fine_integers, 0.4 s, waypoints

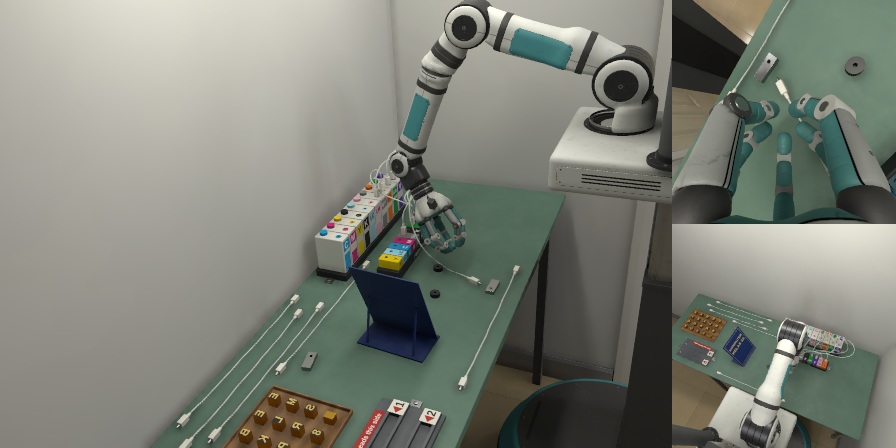R 426 82 890, -59 24 -77, 72 -29 -63, 28, tips 0 -22 146, 21 -7 147, 13 18 147, -12 18 146, -21 -7 147. Base. Camera -80 1467 1775, 46 -75 -48, -87 -48 -10
42617,8248,89000,-20920,-14177,5055,2761,0,-2198,14614,2098,-701,14661,1279,1773,14658,-1246,1761,14633,-2108,-677,14662,0,0,0

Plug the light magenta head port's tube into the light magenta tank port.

36559,10470,82459,-21127,-13771,4963,2721,0,-2128,14620,2107,-711,14658,1294,1799,14631,-1256,1790,14646,-2155,-656,14660,-5,-3,-1
